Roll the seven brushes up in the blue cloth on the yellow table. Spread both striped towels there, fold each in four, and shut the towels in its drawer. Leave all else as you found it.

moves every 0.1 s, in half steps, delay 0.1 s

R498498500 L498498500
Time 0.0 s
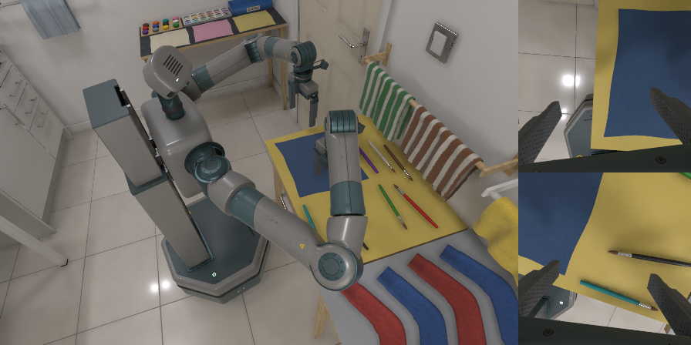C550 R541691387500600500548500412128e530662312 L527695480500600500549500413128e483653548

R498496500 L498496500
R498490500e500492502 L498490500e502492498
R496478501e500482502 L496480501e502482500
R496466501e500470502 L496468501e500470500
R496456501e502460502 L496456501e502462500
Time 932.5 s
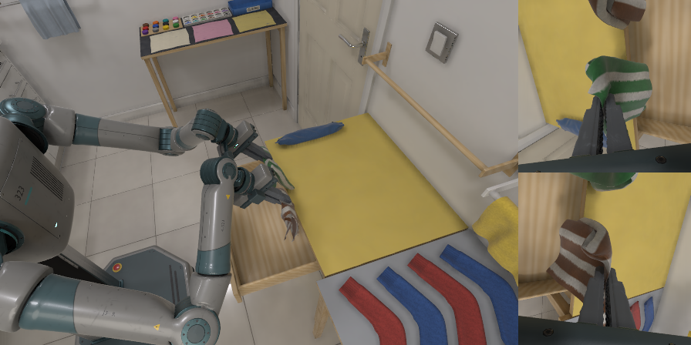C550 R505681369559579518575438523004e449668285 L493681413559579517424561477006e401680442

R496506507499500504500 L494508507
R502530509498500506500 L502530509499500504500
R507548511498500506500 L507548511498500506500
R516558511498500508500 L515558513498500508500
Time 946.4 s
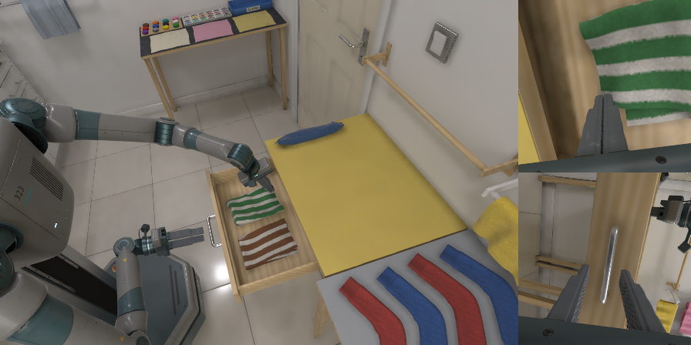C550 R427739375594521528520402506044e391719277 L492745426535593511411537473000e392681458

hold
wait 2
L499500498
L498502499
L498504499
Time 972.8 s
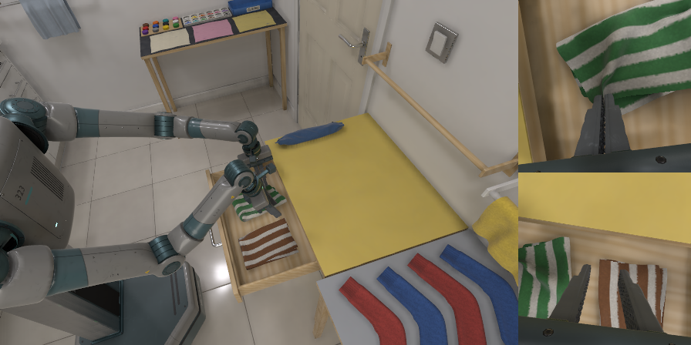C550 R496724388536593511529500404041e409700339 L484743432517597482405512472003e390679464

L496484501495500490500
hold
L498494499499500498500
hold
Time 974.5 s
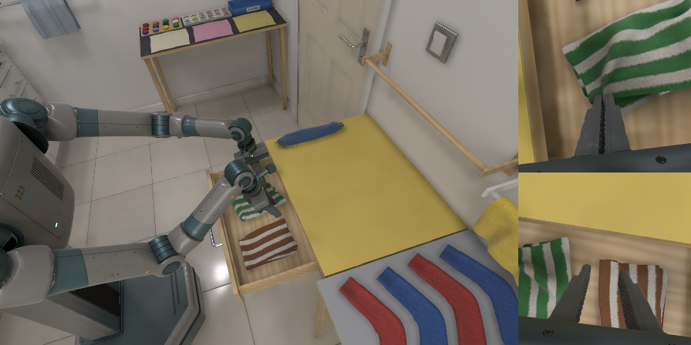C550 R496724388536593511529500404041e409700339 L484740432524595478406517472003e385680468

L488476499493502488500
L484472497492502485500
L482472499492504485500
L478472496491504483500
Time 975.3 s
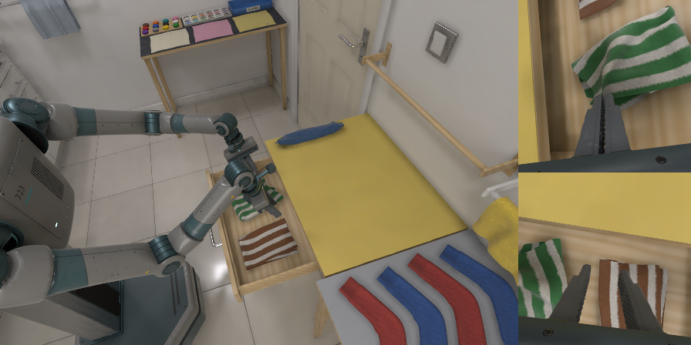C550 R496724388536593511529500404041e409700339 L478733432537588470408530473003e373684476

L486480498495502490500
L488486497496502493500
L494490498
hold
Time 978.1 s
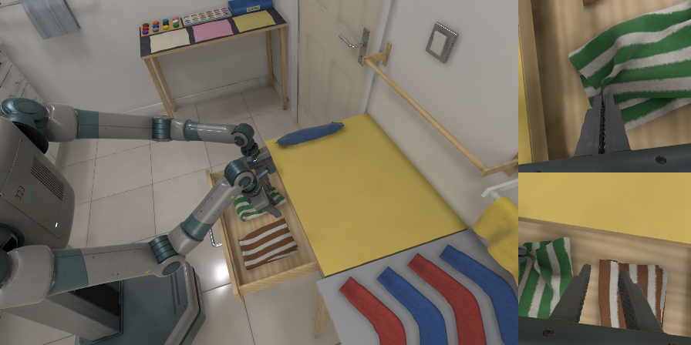C550 R496724388536593511529500404041e409700339 L489745429528593476406521472003e386683464

hold
hold
hold
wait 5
L500496500500500500506
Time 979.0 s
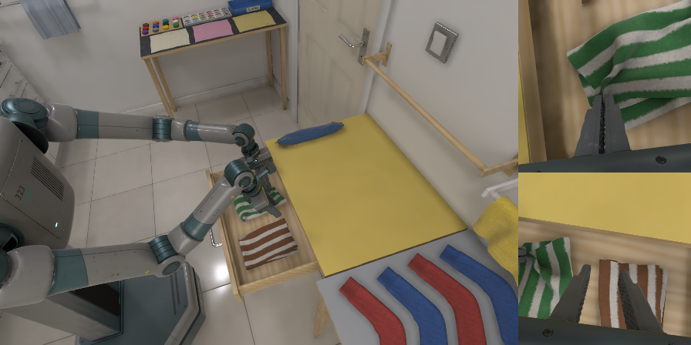C550 R496724388536593511529500404041e409700339 L488745429528593476406521472003e387682464

L500496500500500500513
L502498501
L502496501
L502488501499500498500
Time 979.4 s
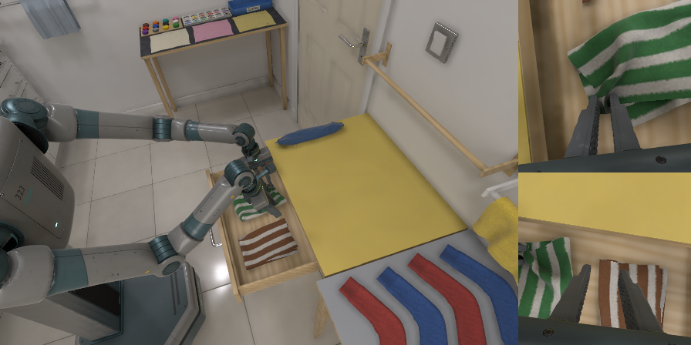C550 R496724388536593511529500404041e409700339 L489745429527593476406520472016e387682464

R498498499 L499478504499500496503
R499500510501498502500 L496468507498500493500
R501502525501494504500 L493462510496502493503
R503506540500490508500e528474510 L489456516495502490500
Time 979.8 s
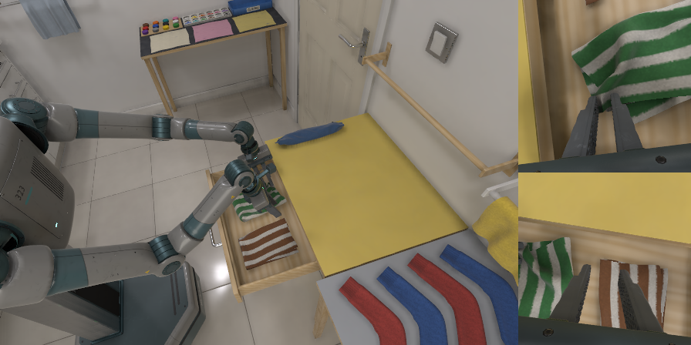C550 R496724389536593511529500404041e409700339 L489742430530592475407522472022e386682465

R506510552499486510500e542466506 L486452521495502490500
R508518559499484512500e545458509 L481450528495502490500
R508524563500482513500 L479450529493504489505
R510532565500482515500 L478452531493504488500
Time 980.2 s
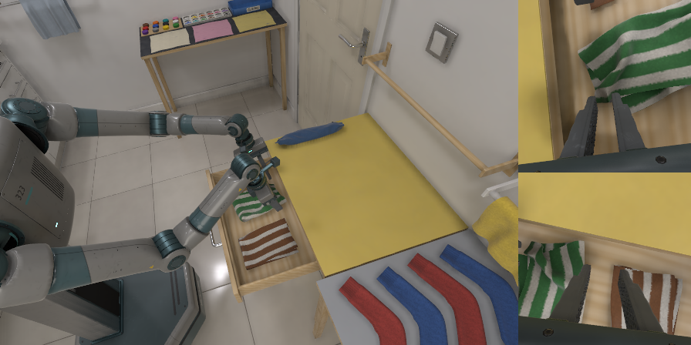C550 R497726397530595512536501407041e414696340 L487735434534590472408527472027e382682471

R510536565500480515500e542442527 L478454531493502488500
R512536560500482513500e542442527 L479456527495502490500
R509538553501482511500 L482458526495502490503
R508534542501486511500 L484464520496502493500
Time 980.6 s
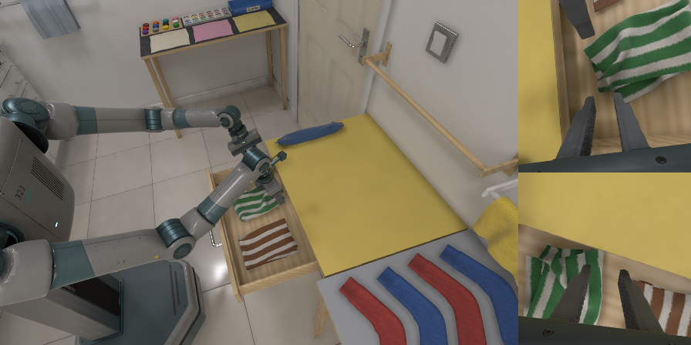C550 R499732408521597514545503411041e420688345 L483728439539587469409531473030e375681477

R505530533500488508500 L487468517496502493500
R503520520 L490478512
R499510510501496502500
hold
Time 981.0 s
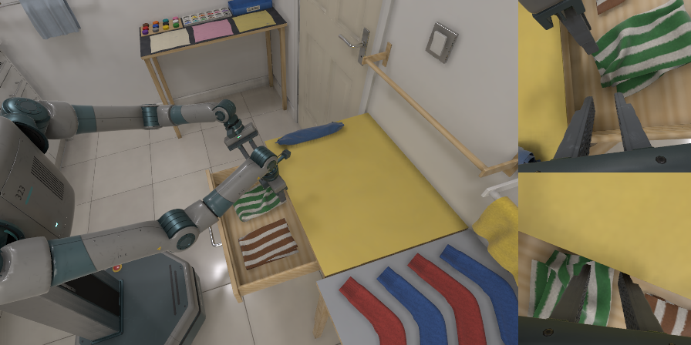C550 R500737413516598514550505413041e424681348 L482724442542584467410534473030e371680481

hold
hold
R499498498
R501502498
R501506498
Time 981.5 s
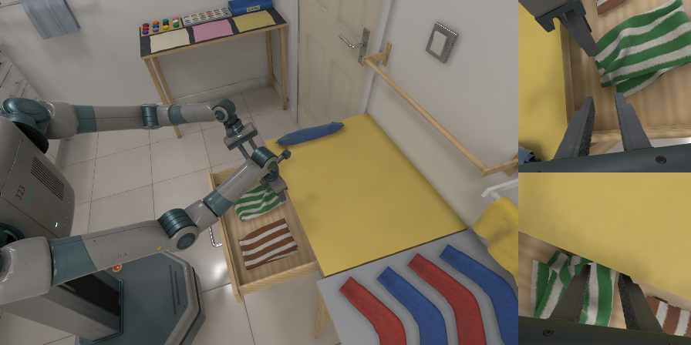C550 R500737413515598515550506414041e424680349 L481724442542584467410534473030e371680481

R501510498
R501512498
R500514500
R500514500
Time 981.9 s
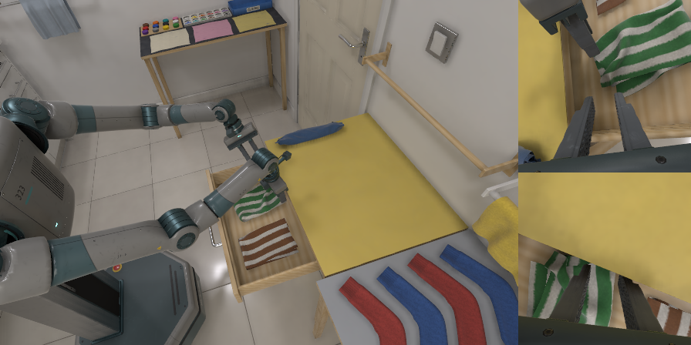C550 R500739413515598515550506414041e424680349 L481724442542584467410534473030e371680481

R500512500500500500504
R501512498
R502512499500500500497
R502514499
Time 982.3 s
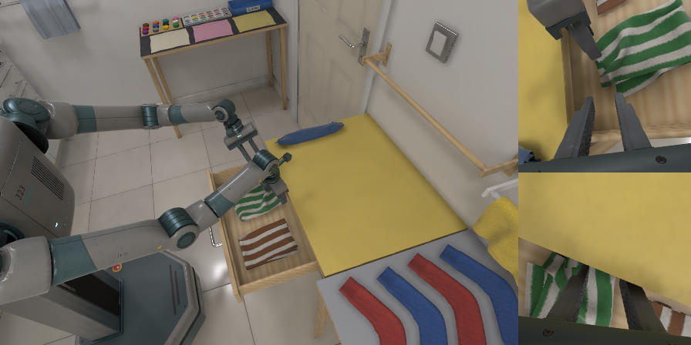C550 R501742414515598515550506414045e424680349 L481724442542584467410534473030e371680481

R500512500
R498514499
R500512500
R500514500
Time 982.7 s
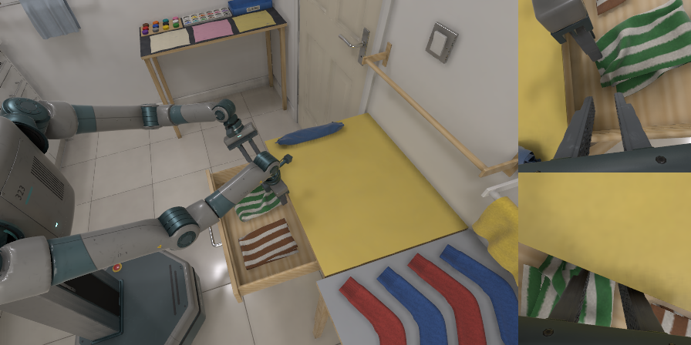C550 R501744414515598515550506414042e425679349 L481724442542584467410534473030e371680481

R501512498
hold
hold
hold
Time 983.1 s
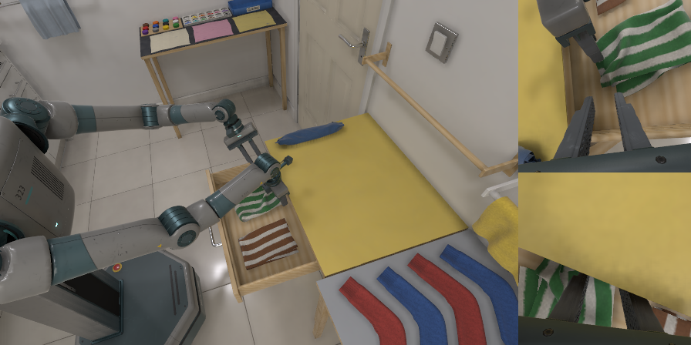C550 R501746414515598515550506414042e425678350 L481724442542584467410534473030e371680481

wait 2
R499500498
R499502498
hold
R496502499
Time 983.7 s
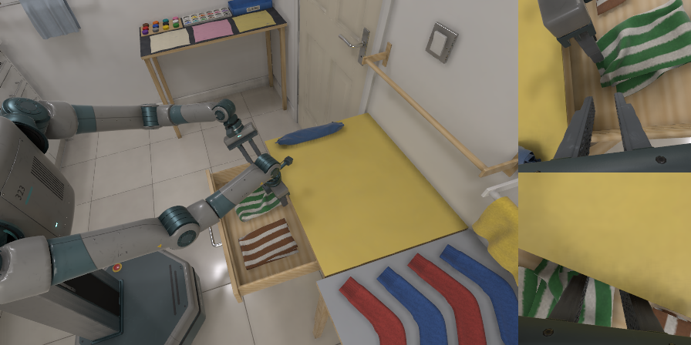C550 R502747414515598515550506414042e425678350 L481724442542584467410534473030e371680481

R496502499
R497504497500500500495
R499504498
R499504498
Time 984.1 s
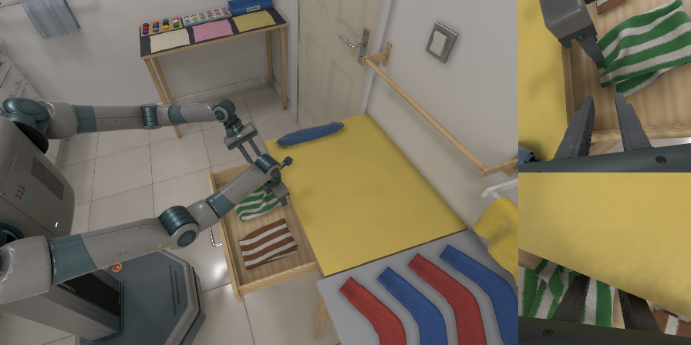C550 R501747414515598515550506414037e425678350 L481724442542584467410534473030e371680481

hold
R499502498501500498494
hold
hold
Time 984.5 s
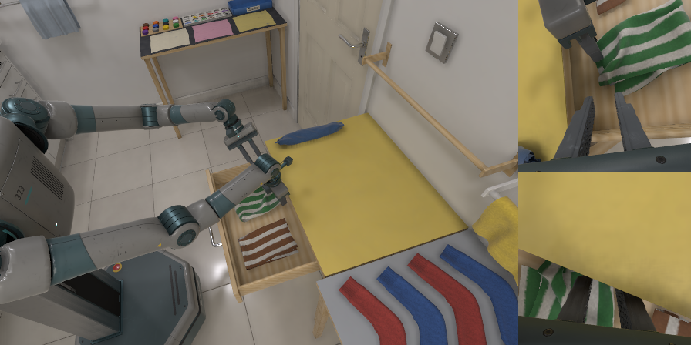C550 R501747415515598516550506414031e425678350 L481724442542584467410534473030e371680481

hold
R497502495500500500495
hold
hold
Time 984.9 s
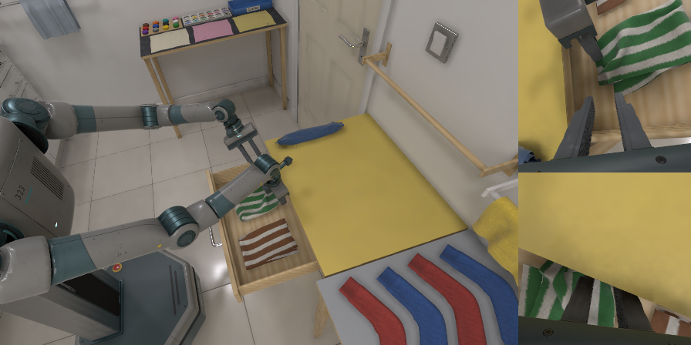C550 R501747415515598516550506414026e425679350 L481724442542584467410534473030e371680481

hold
R499504496498500499494
hold
R499502496
hold
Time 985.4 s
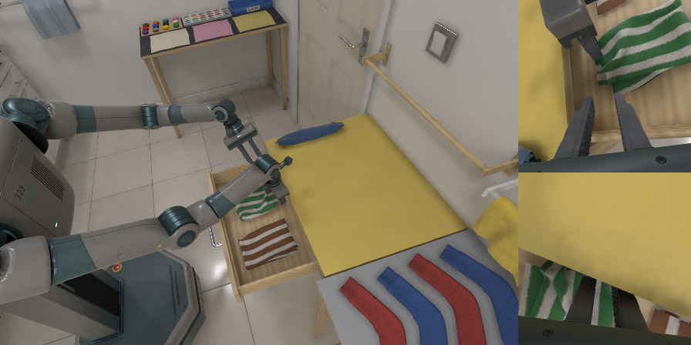C550 R501747415515598516550506414021e425678350 L481724442542584467410534473030e371680481

R497502495500500500494
hold
hold
hold
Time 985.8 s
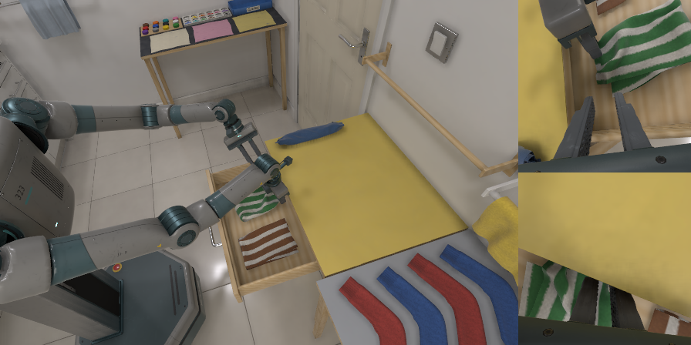C550 R501747415515598516550506414016e425679350 L481724442542584467410534473030e371680481

R499502496498500499495
hold
R499504496
hold
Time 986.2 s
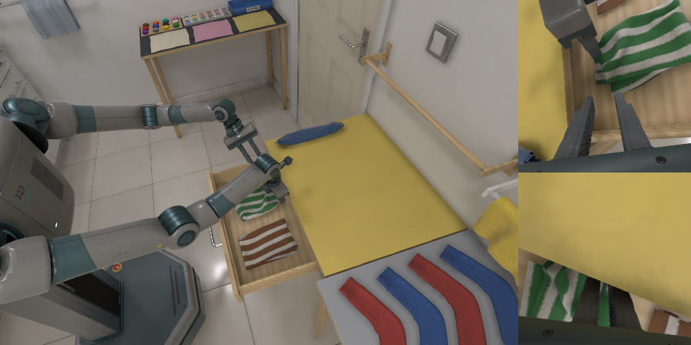C550 R501747415515598515550506414012e425678350 L481724442542584467410534473030e371680481

R497502495500500500496
hold
hold
hold
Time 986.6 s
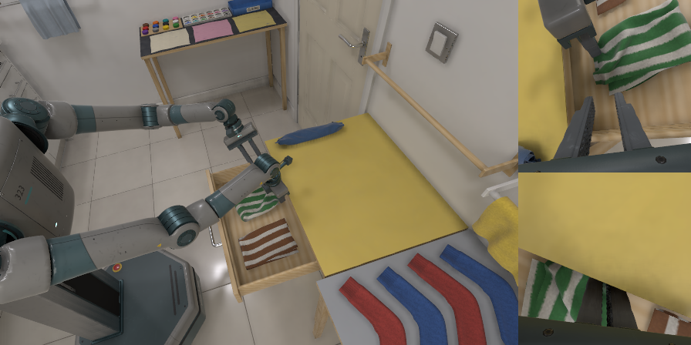C550 R501747415515598515550506414007e425678350 L481724442542584467410534473030e371680481

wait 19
R497502495
hold
R497504495
hold
hold
hold
R497502495
hold
R497504495
hold
hold
R497502495
hold
hold
R497504495
hold
hold
hold
R497502495
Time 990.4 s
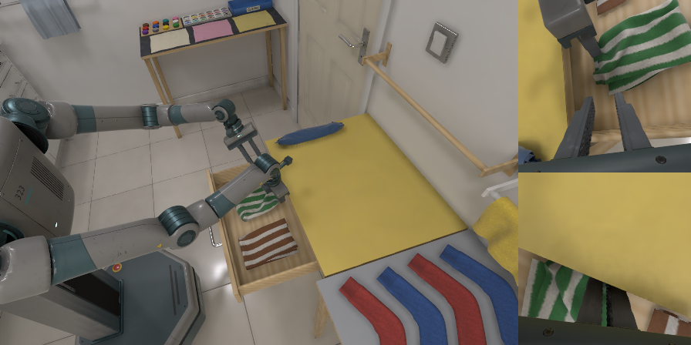C550 R501747415515598516550506414006e425678350 L481724442542584467410534473030e371680481

hold
hold
R497504495
hold
hold
R497502495
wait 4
R497504495
hold
hold
hold
R497496495502498501500
R495492494
R493486494504496499495
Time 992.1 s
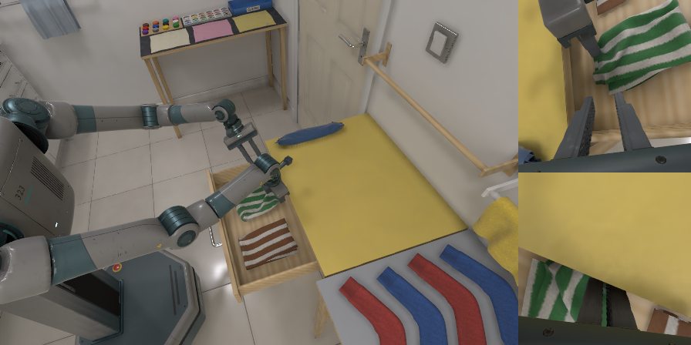C550 R501746414515598516551506414006e425678350 L481724442542584467410534473030e371680481

R492480493504494499500
R492474493507494498500
R490472493507492498500
R486472490509492498500
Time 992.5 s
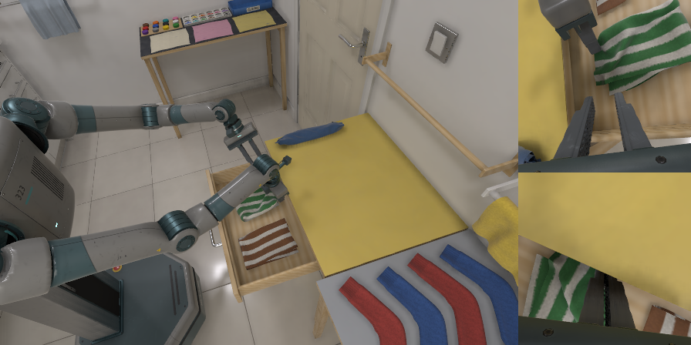C550 R500744414515597519553508416004e424682348 L481724442542584467410534473030e371680481

R484470491509490498500
R483468489509490498500
R483470489509490498500
R484470489509492498500
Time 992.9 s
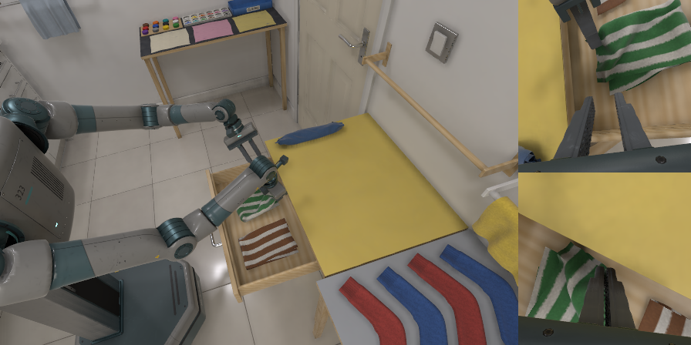C550 R498739413515596524557511419004e422686345 L481724442542584467410534473030e371680481

R484472489508492500500
R486472490508492500500
R486474492506492500500
R488478492506494500500
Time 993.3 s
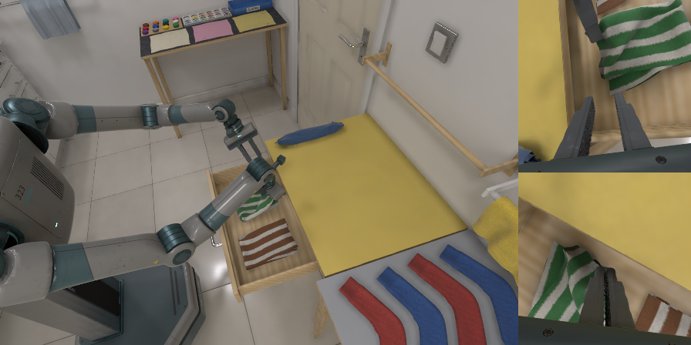C550 R496735411515595529561514422004e420690342 L481724442542584467410534473030e371680481

R489482495504494499500
R493488496504496499500
hold
hold
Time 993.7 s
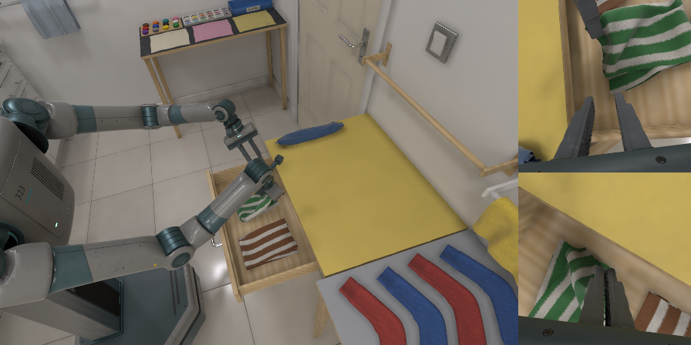C550 R495733411514594532563516424004e419692340 L481724442542584467410534473030e371680481

hold
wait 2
R493488496502498499500 L496490499498500499504
R489480495507494496500 L496484501496500501500
R483470495510492495500 L493478504494500500500
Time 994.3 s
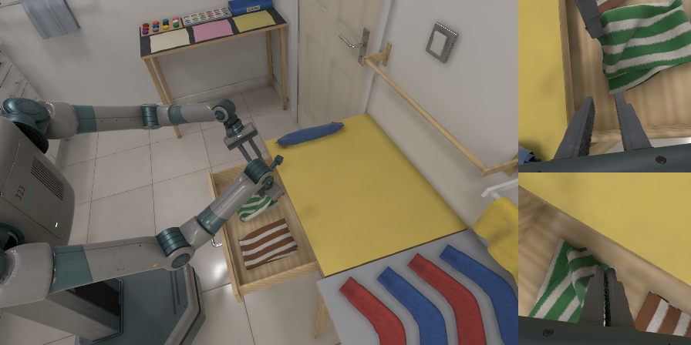C550 R495733411514594532563516424004e419692340 L481724442542584467410534473034e371680481

R481466494512490493500 L493474504492498500500
R479462494515488492500 L492472506490498499500
R477458493515488492500 L490470505488498499500
R475456493517486491500 L488468505487498500500
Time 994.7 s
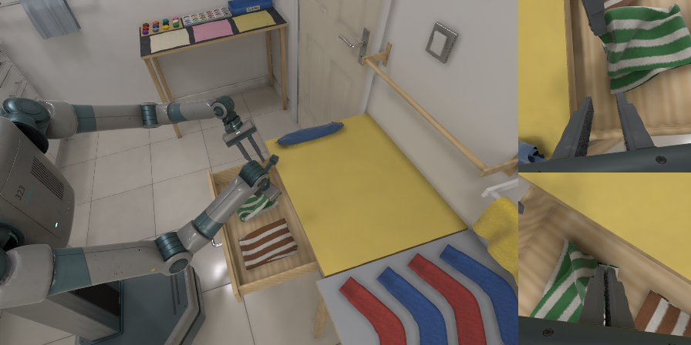C550 R492728410516591538567518428004e416696337 L481720443542583463410533471034e369680483

R473450494517486491500 L489466503487498500504
R473448494520484489500 L486462504485498500500
R473442494520484487500 L486462504485498500503
R473440494522482488500 L484458506484498499500
